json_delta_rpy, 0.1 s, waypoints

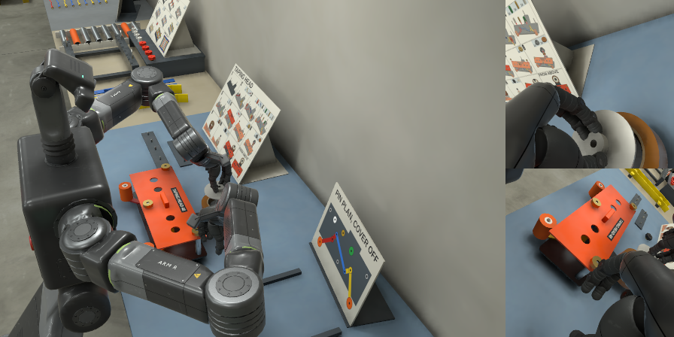R 296 -103 183, 0 0 -100, -16 99 0, 44, tips 15 17 124, 24 76 125, 6 76 125, -10 40 66, -22 39 59. L 411 171 143, 0 0 -100, -82 -57 0, 19, tips 15 -28 125, 24 -62 125, 6 -63 125, -10 -43 56, -22 -42 51. Base. Camera 11 -1030 1063, 32 76 -56, 92 -39 1

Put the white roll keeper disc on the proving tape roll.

{"right": {"position": {"x": -0.3, "y": 0.4, "z": 0.1}, "rotation": {"roll": 0.0, "pitch": -0.3, "yaw": -0.7}, "thumb": {"thumb_x": 0.2, "thumb_y": 0.1, "thumb_z": 0.0}, "index": {"index_x": 0.0, "index_y": 0.1, "index_z": 0.0}, "middle": {"middle_x": 0.0, "middle_y": -0.8, "middle_z": 0.2}, "ring": {"ring_x": 0.0, "ring_y": 0.0, "ring_z": 0.3}, "little": {"little_x": 0.8, "little_y": 0.1, "little_z": 0.1}}, "left": {"position": {"x": 0.5, "y": -0.5, "z": -8.8}, "rotation": {"roll": 0.0, "pitch": 0.3, "yaw": 0.0}, "grip": 0.04, "thumb": {"thumb_x": 0.9, "thumb_y": -13.2, "thumb_z": -3.2}, "index": {"index_x": -0.9, "index_y": 5.2, "index_z": -1.4}, "middle": {"middle_x": -0.2, "middle_y": 7.2, "middle_z": -2.0}, "ring": {"ring_x": 0.0, "ring_y": 0.0, "ring_z": -0.4}, "little": {"little_x": 0.7, "little_y": 0.8, "little_z": 0.6}}, "base": {"forward": -0.1, "left": 0.3, "turn_left": 0.0}}
